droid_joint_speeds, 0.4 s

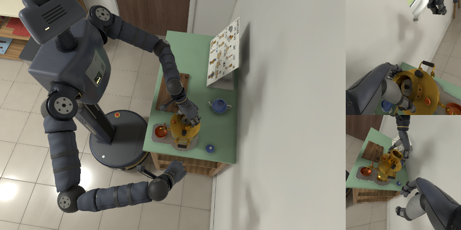R joints 47 64 -41 93 99 -73 -45, 524 -331 343, 0 0 -100, 46 89 0, 34, tips 15 22 125, 23 71 125, 7 71 126, -10 40 66, -21 39 59. L joints 55 12 -63 96 34 -82 40, 539 -52 295, -5 2 -100, -89 46 5, 86, tips 14 7 124, 21 -94 125, 4 -93 125, -12 -91 121, -27 -87 110. Torso joints 826. Base. Camera 542 -484 1313, -7 40 -92, 98 19 1

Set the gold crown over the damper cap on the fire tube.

[0.00, 0.00, 0.00, -0.01, 0.00, 0.00, 0.00, 0.65, 0.000, 0.000, 0.000, 0.000, 0.000, 0.000, 0.000, 0.000, 0.000, 0.000, 0.000, 0.000, 0.000, 0.000, 0.000, -0.03, 0.00, -0.02, -0.03, -0.02, 0.04, -0.01, 0.26, 0.003, 0.003, 0.000, -0.003, 0.003, 0.001, 0.000, 0.000, 0.000, 0.000, 0.000, 0.000, 0.000, 0.000, 0.000, 0.000, 0.000, 0.000, 0.000]
